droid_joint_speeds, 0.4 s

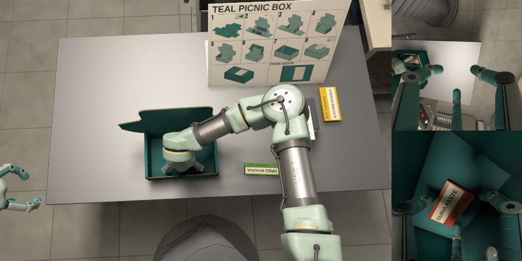R joints 82 36 -112 109 -128 79 84, 435 -167 21, 0 0 -100, -87 49 0, 90, tips 0 -52 147, 49 27 146, -44 25 146. L joints 107 42 -99 91 -100 100 106, 535 206 288, 0 -21 -98, 0 98 -21, 60, tips 0 38 147, 33 -19 147, -33 -19 147. Torso joints 462. Base. Camera 278 -121 1016, 22 -14 -97, -54 -84 0

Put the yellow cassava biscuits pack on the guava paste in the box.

[0.34, 0.30, 0.11, 0.41, 0.16, 0.30, 0.08, 0.37, 0.000, -0.003, 0.000, -0.010, -0.001, 0.000, -0.005, 0.002, 0.000, 0.00, 0.00, 0.00, 0.00, 0.00, 0.00, 0.00, 0.57, 0.000, 0.000, 0.000, 0.000, 0.000, 0.000, 0.000, 0.000, 0.000, 0.000, 0.000, 0.000, 0.000]
